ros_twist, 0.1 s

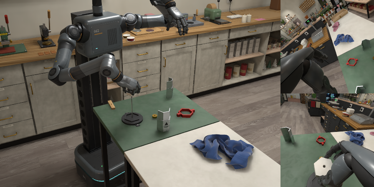R 560 -130 182, -30 30 -90, 78 62 -6, 32, tips 17 13 124, 26 77 125, 6 45 63, -14 43 57. L 499 247 440, 0 0 -100, -100 0 0, 96, tips 17 13 122, 29 -106 123, 6 -107 125, -18 -107 121. Base. Camera 1707 -999 923, -69 56 -46, 63 77 -1

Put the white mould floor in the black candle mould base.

right_twist: {linear: {x: 0.005, y: -0.010, z: -0.020}, angular: {x: 0.00, y: 0.00, z: 0.00}}
right_gripper: {position: 0.016}
right_thumb: {thumb_x: 0.000, thumb_y: 0.000, thumb_z: 0.000}
right_index: {index_x: 0.000, index_y: 0.000, index_z: 0.000}
right_middle: {middle_x: 0.000, middle_y: 0.000, middle_z: 0.000}
right_ring: {ring_x: 0.000, ring_y: 0.000, ring_z: 0.000}
left_twist: {linear: {x: 0.000, y: 0.000, z: 0.000}, angular: {x: 0.00, y: 0.00, z: 0.00}}
left_gripper: {position: 0.096}
left_thumb: {thumb_x: 0.000, thumb_y: 0.000, thumb_z: 0.000}
left_index: {index_x: 0.000, index_y: 0.000, index_z: 0.000}
left_middle: {middle_x: 0.000, middle_y: 0.000, middle_z: 0.000}
left_ring: {ring_x: 0.000, ring_y: 0.000, ring_z: 0.000}
cmd_vel: {linear: {x: 0.000, y: 0.000}, angular: {z: 0.00}}
